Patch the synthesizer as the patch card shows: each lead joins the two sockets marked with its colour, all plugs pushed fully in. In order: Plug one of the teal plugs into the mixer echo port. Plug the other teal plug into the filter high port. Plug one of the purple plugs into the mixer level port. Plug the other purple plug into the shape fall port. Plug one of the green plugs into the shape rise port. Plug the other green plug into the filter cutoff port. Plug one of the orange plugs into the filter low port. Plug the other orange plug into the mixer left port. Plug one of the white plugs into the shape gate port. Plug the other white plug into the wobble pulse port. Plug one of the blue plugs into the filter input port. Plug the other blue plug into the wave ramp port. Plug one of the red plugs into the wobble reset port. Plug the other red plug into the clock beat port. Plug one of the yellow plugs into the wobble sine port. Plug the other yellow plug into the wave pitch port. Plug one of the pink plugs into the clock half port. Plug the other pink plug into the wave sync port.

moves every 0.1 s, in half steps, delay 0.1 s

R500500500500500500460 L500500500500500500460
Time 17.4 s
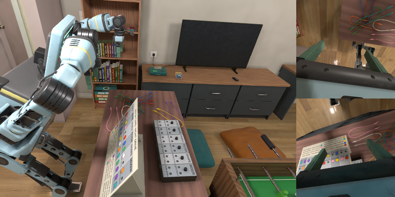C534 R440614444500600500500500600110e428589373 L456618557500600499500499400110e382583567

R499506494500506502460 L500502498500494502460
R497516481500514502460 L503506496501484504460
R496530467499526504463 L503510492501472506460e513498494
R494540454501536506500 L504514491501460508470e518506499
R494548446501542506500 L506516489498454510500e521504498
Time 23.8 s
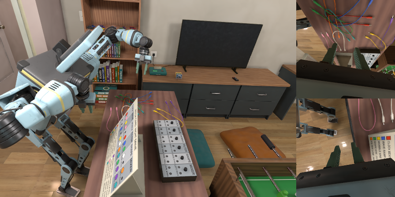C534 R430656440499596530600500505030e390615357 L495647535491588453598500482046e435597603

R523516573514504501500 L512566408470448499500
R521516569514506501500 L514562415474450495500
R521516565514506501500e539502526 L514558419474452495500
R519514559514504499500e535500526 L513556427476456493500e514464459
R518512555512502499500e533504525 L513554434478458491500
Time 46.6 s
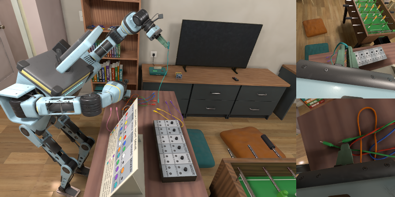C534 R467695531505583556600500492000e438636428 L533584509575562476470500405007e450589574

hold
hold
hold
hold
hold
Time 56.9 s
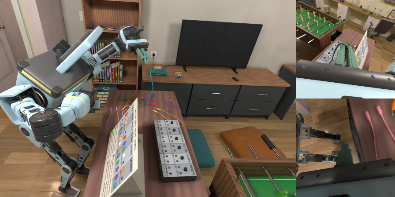C534 R426685476500585553600500501000e413622372 L501588466542535416411500455007e458603579

L501500522 B503498492
L497500524500496500500 B503497490
L500500530500496500500 B503497489
L500500534500496500500 B503497488
L498500538500494500500 B504497487
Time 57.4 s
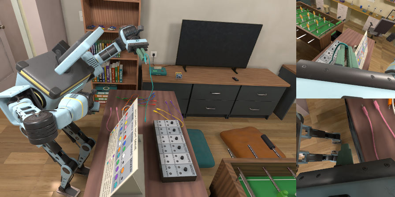C534 R426685472501585553600500497000e410622369 L501588466542535416411500455007e460603579

L498500540500494500500 B505496485
L499500542502494500500e491512530 B505496484
L499500544502492500500 B505496483
L498500548500492500500 B505495482
L499500550500492500500 B505495482
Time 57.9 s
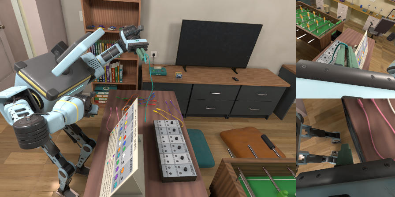C534 R427685465505585552600500491000e404622363 L501588467542535417411500455007e463606578

L500500550500492500500 B505495481
L499500554500492500500 B506495480
L498500557500492500500 B506495479
L499500557500492500500 B506494478
L498500559500492500500 B506494478
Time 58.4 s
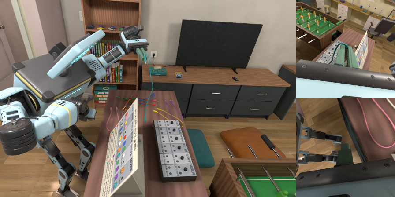C534 R426685456508585552599500484000e396622356 L501588467543535416411500455007e467609577

L497500561500490500500e483526537 B507494478
L497500563500490500500 B507494477
L500500563500490500500 B507494476
L497498562500492500500 B507494476
L496500564502492500500 B507494476
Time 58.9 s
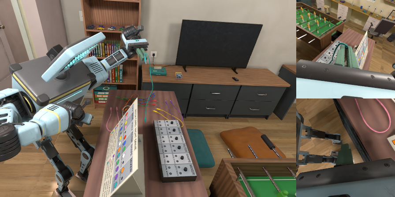C534 R425685446513585551597500475000e387622349 L501588467543534416411500455007e472616574

L497500565502490500500 B507494476
L499500565500490500500 B507494476
L498500565500490500500 B507494475
L497500566500490500500 B507493475
L497500566501490502500 B507493476
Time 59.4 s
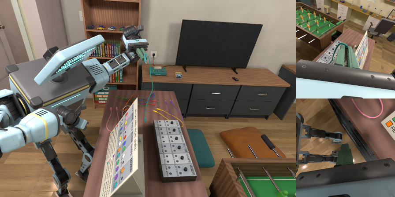C534 R423685435518585549594500466000e375622342 L501588467542535416411500455007e476623568

L497500563501490502500 B507494476
L498500563500490500500 B506494476
L499500563500490500500 B506494477
L498500562500490500500 B507494477
L498500560500492500500 B507494477
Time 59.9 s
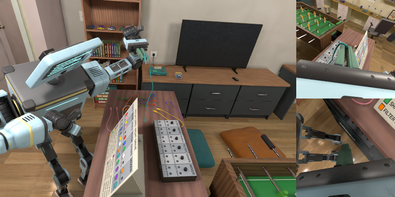C534 R419685424523585547590500457000e361622335 L500588467542535416411500455007e482632557

L500500557500492500500 B506494478
L498500556502492499500 B506495479
L496500558502492499500 B506495479
L499500555500492500500 B506495480
L500500550500492500500 B506495481
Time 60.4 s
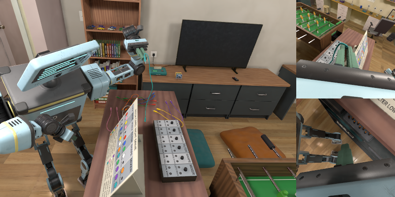C534 R416685414527585545586500449000e351622331 L500588467542535416411500455007e487638546

L497498548500492500500 B505495482
L498500545500492500500 B505496483
L499500545500492500500 B505496484
L500500542500494500500 B504496484
L499500536500494500500 B504496485
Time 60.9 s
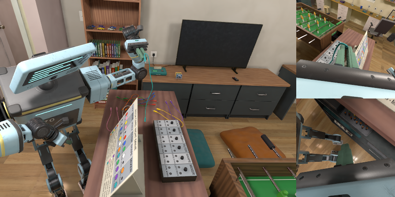C534 R412685408529585544583500444000e344622329 L500588467543535416411500455007e490640538

L499500534500494500500 B504497487
L499500532501496502500 B504497488
L500500529501496502500 B503497489
L498500526500496500500 B502497490
L497498524499496498500 B502498492
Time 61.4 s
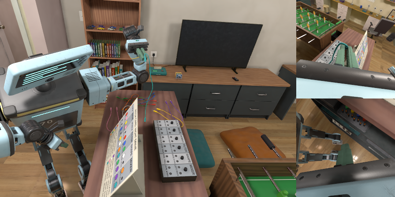C534 R409685403531585542580500440000e337622328 L501588467542535416411500455007e493642530

L500498520 B502498493
L501502514500498500500 B502499494
L500502510 B502499496
L500500507500498500500 B501499497
L499500506
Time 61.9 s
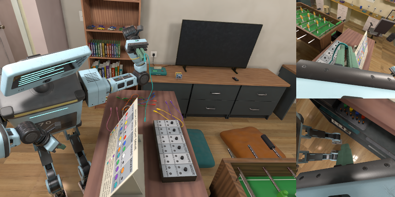C534 R408685400533585541578500438000e333622327 L500588467542535416411500455007e494643526

hold
L501500502
hold
hold
hold
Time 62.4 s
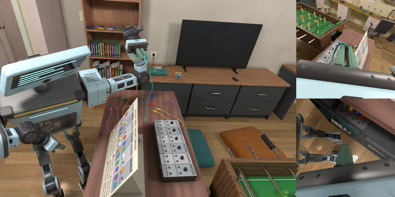C534 R408685400533585541578500438000e333622327 L500588467542535416411500455007e494643525

hold
E511498
E536495
E570491
E601487
